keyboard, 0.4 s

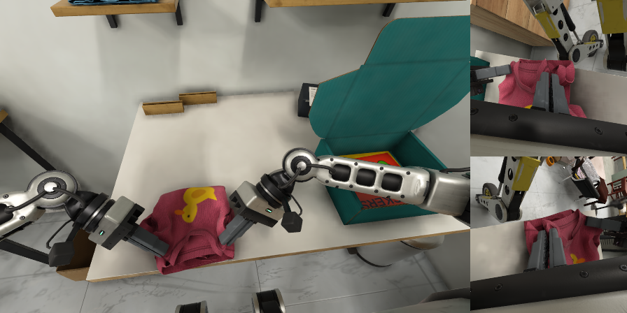R -16 425 137, -66 60 -46, -64 -76 -8, 5. L -149 425 116, 75 60 -29, -64 76 -8, 2. Base. Head -8 50. Camera 1248, 0 77 64, 100 0 0

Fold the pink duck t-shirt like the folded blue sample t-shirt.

R> z2 L> z16
